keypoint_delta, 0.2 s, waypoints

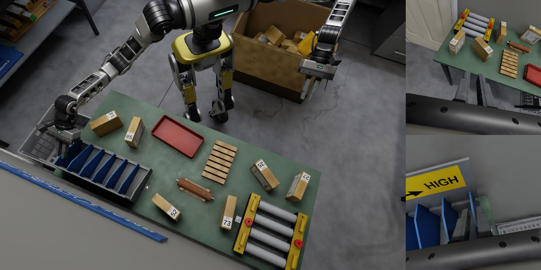R -526 897 290, -28 68 -68, -92 0 39, 14. L 399 703 455, -19 68 -71, -97 0 25, 14. Base. Camera 987, 3 92 39, 100 -4 0

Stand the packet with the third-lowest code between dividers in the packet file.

R505475517502501500502501499 L500500501 B500500500
